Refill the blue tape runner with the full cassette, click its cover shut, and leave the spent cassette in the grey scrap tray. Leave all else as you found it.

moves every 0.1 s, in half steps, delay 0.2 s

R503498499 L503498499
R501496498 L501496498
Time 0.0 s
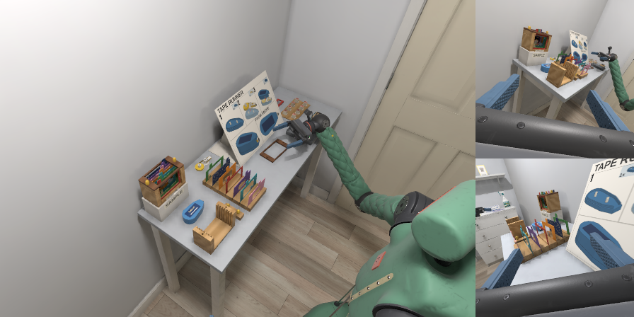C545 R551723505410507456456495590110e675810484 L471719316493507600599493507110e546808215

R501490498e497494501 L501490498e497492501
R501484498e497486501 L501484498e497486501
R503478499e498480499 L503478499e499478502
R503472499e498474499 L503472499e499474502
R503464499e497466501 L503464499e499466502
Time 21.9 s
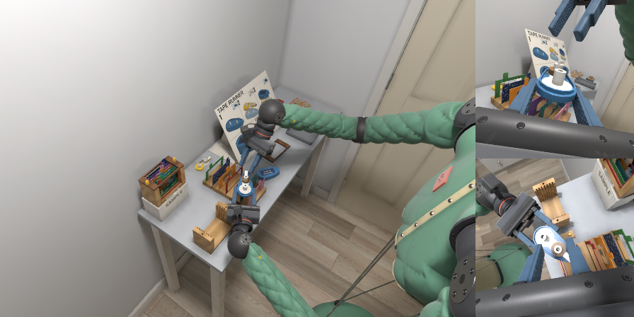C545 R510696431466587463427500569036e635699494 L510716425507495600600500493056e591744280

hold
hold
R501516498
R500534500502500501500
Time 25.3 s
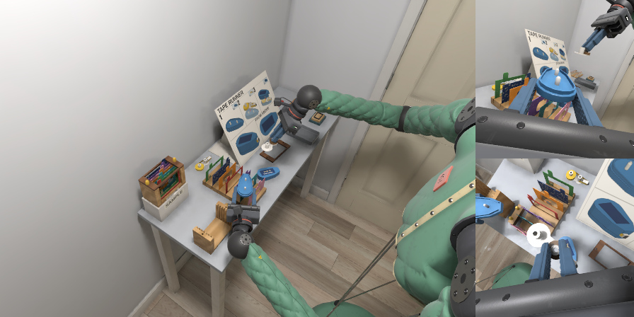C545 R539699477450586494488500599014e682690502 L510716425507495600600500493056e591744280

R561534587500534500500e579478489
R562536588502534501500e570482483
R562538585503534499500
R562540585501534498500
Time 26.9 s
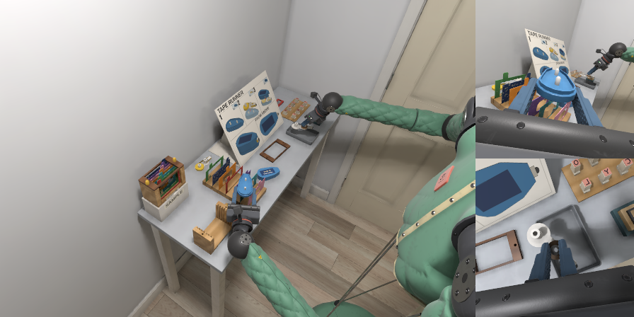C545 R589738549467587537575501566014e725686486 L510716425507495600600500493056e591744280

R504502505501510498500
R501498498500504500500
hold
hold
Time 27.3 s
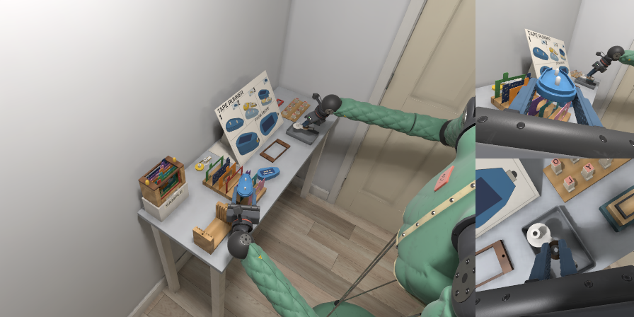C545 R591741552471587541582500557014e724691483 L510716425507495600600500493056e591744280

R499496497
hold
hold
R500494500
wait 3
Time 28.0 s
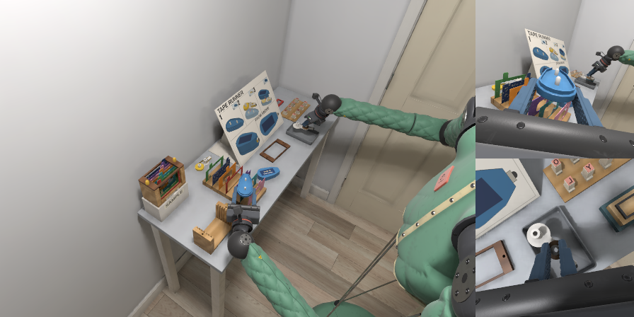C545 R591741553471587541582501557014e724691483 L510716425507495600600500493056e591744280

R507510497
R509526497
R509538497
R507540497
R502536497
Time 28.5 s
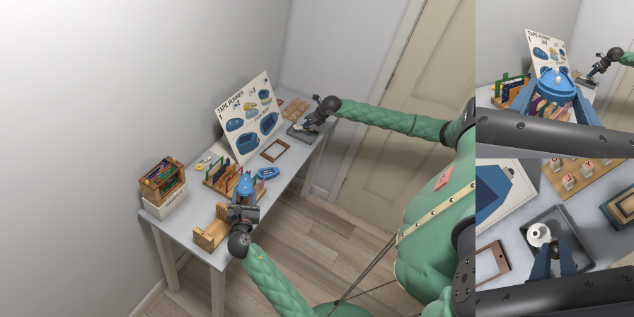C545 R592744553471587540582501557014e724691482 L510716425507495600600500493056e591744280

R501526498503500499500
R501516498
R499506497500500500522
hold
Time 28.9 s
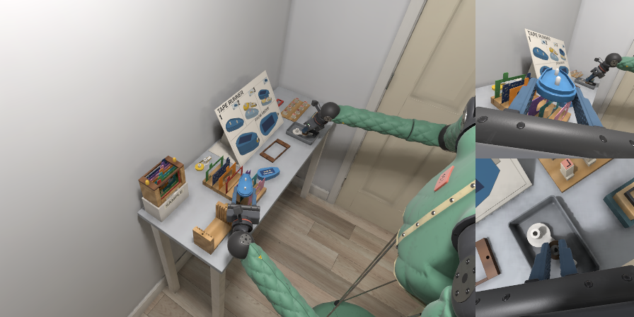C545 R592752553471587541582500557014e723694479 L510716425507495600600500493056e591744280

hold
hold
hold
hold
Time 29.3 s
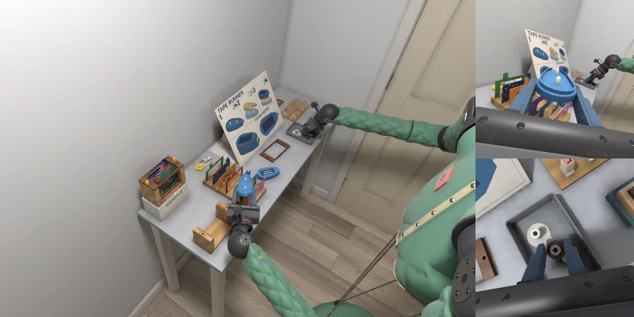C545 R592754553471587541582500557037e723695479 L510716425507495600600500493056e591744280

R502494497
R502480497
R498462496
R481450485
R461446472
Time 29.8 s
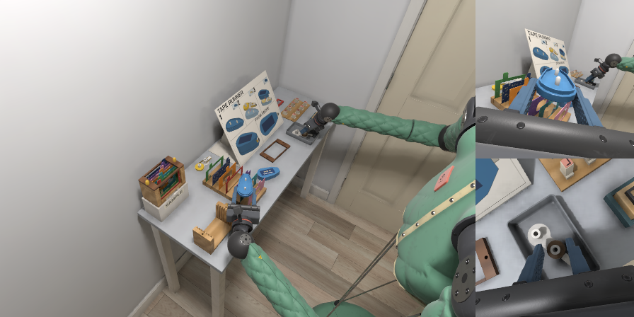C545 R592751553471587541582500557036e723694479 L510716425507495600600500493056e591744280

R442442460
R428438453500502500500
R421438449
R421440449500502500500
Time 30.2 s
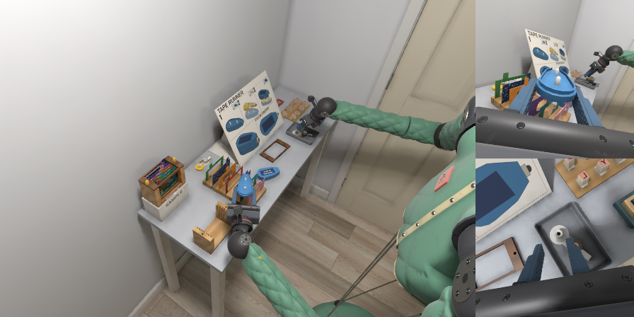C545 R583740547471587541582500557036e719694482 L510716425507495600600500493056e591744280

R419442448500502500500
R415442447500504500500
R415446447500504500500
R415448447500504500500
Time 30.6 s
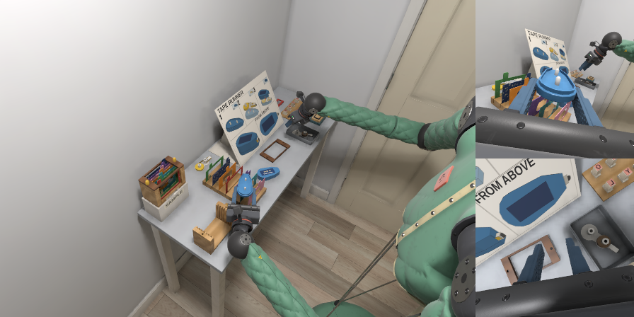C545 R566728536472587542583500555036e705699486 L510716425507495600600500493056e591744280

R414450449500504500500e400510521
R410450447500506500500e406474549
R409452449500506500500e407448566
R411456450499508502500e404442567
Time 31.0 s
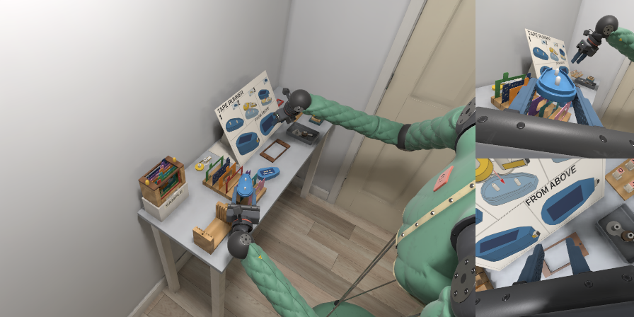C545 R547718525474587543585499552036e685704489 L510716425507495600600500493056e591744280

R411462450497508501500e396458547
R408464450497510501500e387462534
R406468451500512500500e385456530
R401472450500512500500e380446532
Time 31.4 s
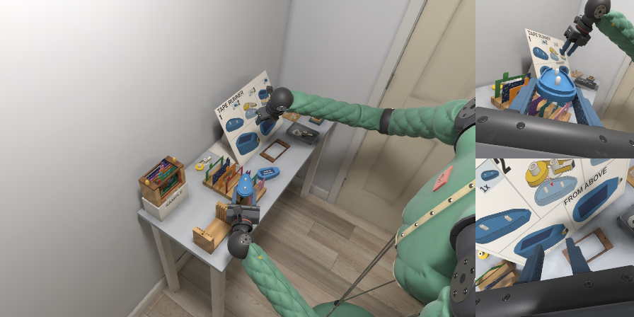C545 R528710515477587544588500547036e665693502 L510716425507495600600500493056e591744280

R402480453497514501500e378444523
R402486456497518501500e376444515
R398496458499522502500e372442506
R399508461499524502500e372444496
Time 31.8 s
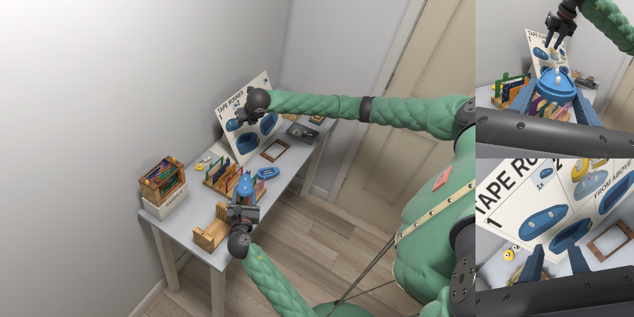C545 R507706506482587545593500538036e641683508 L510716425507495600600500493056e591744280

R404524469497528501500e376446486
R408540474498532499500e374448478
R418554483498534499500e385458468
R429564488499536502500e396474459
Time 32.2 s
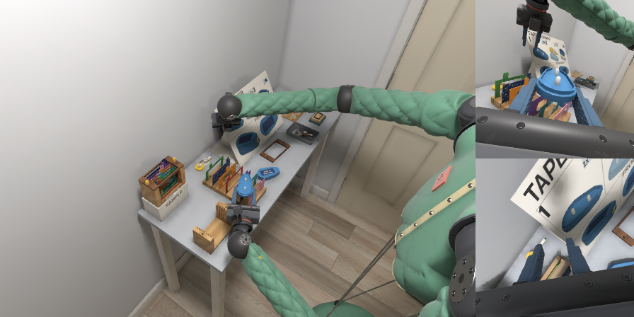C545 R485710499491588548598500519036e615670508 L510716425507495600600500493056e592744280

R445572493499536502500e410492451
R457578496499536502500e421516442
R472572499499532502500e440530442
R483564496499528502500e453532448
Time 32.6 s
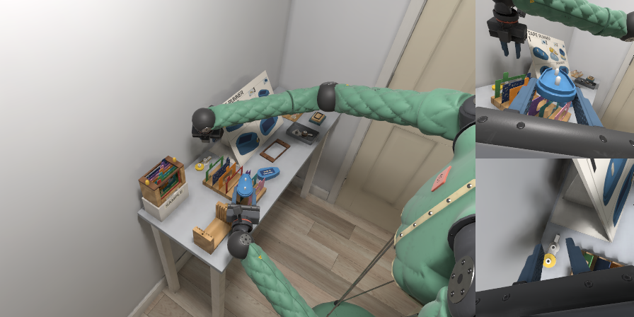C545 R471725497504588548600499492036e593664501 L510716425507495600600500493056e592744280

R492550497499522502500
R498536496499518502500
R501516498
R502504497
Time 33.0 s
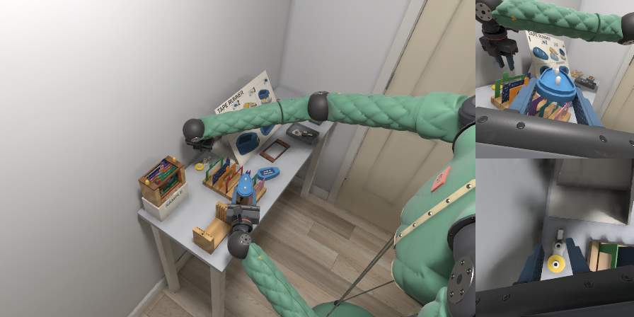C545 R467738497513588545596500473036e585669492 L510716425507495600600500493056e592744280

hold
R502496497500500500500
R503500499
R503518502
R507538504
